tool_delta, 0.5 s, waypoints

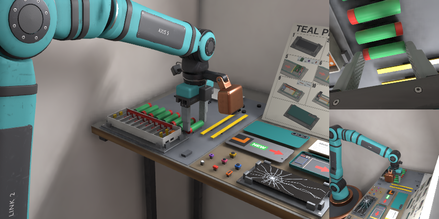R 75 509 1029, 0 100 0, 66 0 76, 64. Camera 1337, -1 41 91, 100 2 0

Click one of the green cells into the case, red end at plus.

R500498465499500493491
